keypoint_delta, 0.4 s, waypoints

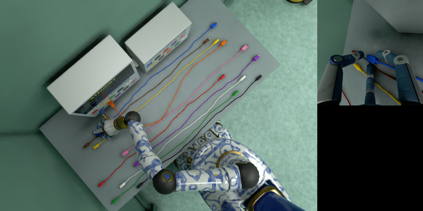R -316 1250 -42, -77 58 -25, 55 81 18, 32, tips 0 -24 147, 21 12 147, -21 12 147. Base. Camera 1274, 0 100 8, 100 0 0

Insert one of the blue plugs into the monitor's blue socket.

R499509500512518503489484495t500512500i494496500m508496500 B500500500
